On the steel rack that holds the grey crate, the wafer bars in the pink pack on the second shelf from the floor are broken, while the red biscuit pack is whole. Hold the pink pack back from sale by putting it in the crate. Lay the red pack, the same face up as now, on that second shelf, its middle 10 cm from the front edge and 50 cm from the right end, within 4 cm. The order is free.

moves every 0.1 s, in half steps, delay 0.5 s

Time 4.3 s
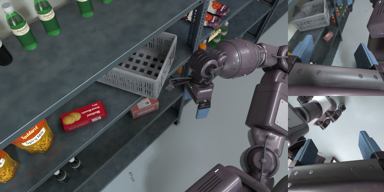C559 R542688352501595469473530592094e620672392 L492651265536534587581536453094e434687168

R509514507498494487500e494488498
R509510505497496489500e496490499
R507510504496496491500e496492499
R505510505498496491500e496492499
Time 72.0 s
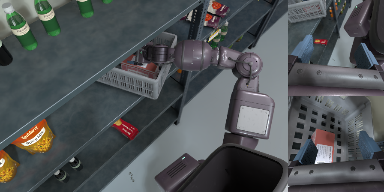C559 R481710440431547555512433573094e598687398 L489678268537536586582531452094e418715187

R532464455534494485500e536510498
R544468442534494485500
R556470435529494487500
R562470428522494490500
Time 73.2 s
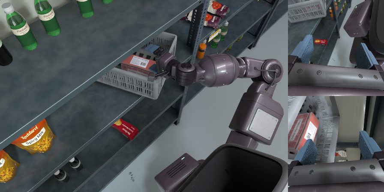C559 R504690410429524566484403518094e620694395 L488678268537536586582531452094e418715187

R528494468
R510498486
hold
hold
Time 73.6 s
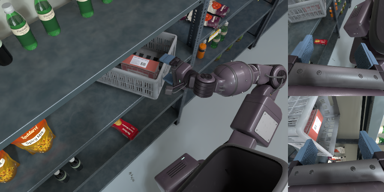C559 R518686394427524564482403516094e627702395 L489678268537536586582531452094e418715187

hold
hold
R500500500
hold
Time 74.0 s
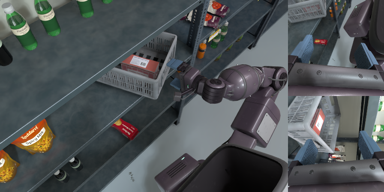C559 R523685389427525564481403516094e630705395 L489678268537536586582531452094e418715187

hold
hold
hold
hold
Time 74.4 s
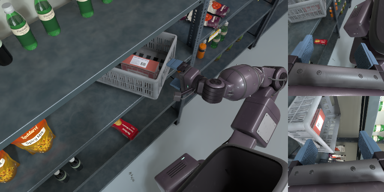C559 R523685389427525564481403516094e629705395 L489678268537536586582531452094e418715187

hold
hold
hold
hold
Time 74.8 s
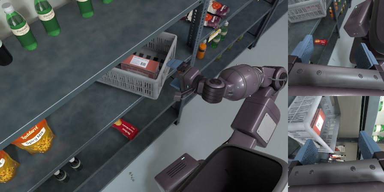C559 R523685389427525564481403516094e629705395 L489678268537536586582531452094e418715187

done
